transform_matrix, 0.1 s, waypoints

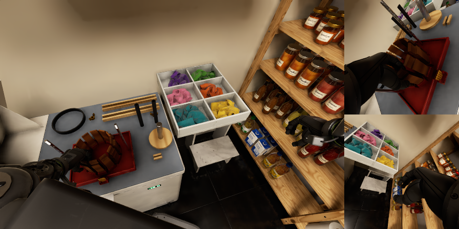R 454 -259 302, -1 1 -100, 99 17 -1, 26, tips 13 20 105, 19 59 105, 5 59 105, -8 34 56, -18 32 50. L 229 406 133, 3 13 -99, -100 -5 -4, 27, tips 12 -20 105, 20 -59 106, 5 -60 106, -8 -34 57, -18 -33 50. Base. Head 17 52. Camera 124 23 719, 58 18 -79, 29 -96 0
right matrix: -0.171 0.985 -0.007 0.454 0.985 0.171 0.006 -0.259 0.007 -0.006 -1.000 0.302; gripper: 0.026; thumb: 0.013 0.020 0.105; index: 0.019 0.059 0.105; middle: 0.005 0.059 0.105; ring: -0.008 0.034 0.056; little: -0.018 0.032 0.050
left matrix: 0.055 -0.998 0.031 0.229 -0.990 -0.051 0.132 0.406 -0.130 -0.038 -0.991 0.133; gripper: 0.027; thumb: 0.012 -0.020 0.105; index: 0.020 -0.059 0.106; middle: 0.005 -0.060 0.106; ring: -0.008 -0.034 0.057; little: -0.018 -0.033 0.050
base: 0.000 0.000 0.000
head: 0.299 0.913

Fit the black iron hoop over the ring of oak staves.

right matrix: -0.171 0.985 -0.006 0.453 0.985 0.171 0.006 -0.259 0.007 -0.005 -1.000 0.302; thumb: 0.012 0.020 0.105; middle: 0.005 0.058 0.105; ring: -0.008 0.034 0.055; little: -0.018 0.033 0.050
left matrix: 0.001 -0.999 0.054 0.239 -0.999 0.001 0.051 0.404 -0.051 -0.054 -0.997 0.177; thumb: 0.013 -0.019 0.105; index: 0.020 -0.060 0.106; little: -0.018 -0.033 0.049
head: 0.297 0.913
